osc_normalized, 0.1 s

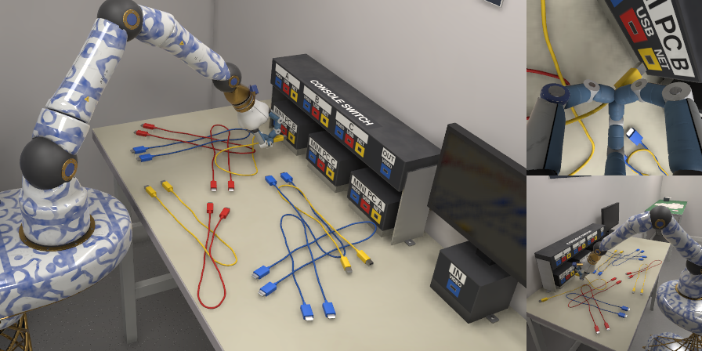R 672 151 48, 56 -1 -83, 36 -90 25, 1, tips 0 -7 133, 8 4 130, -6 6 134. Base. Camera -122 -1173 909, 43 73 -53, 88 -47 7

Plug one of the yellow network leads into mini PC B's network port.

[0.019, 0.002, -0.004, 0.000, 0.000, 0.000, 1.00, 0.000, 0.000, 0.000, 0.000, 0.000, 0.000, 0.000, 0.000, 0.000, 0.000, 0.000, 0.000]
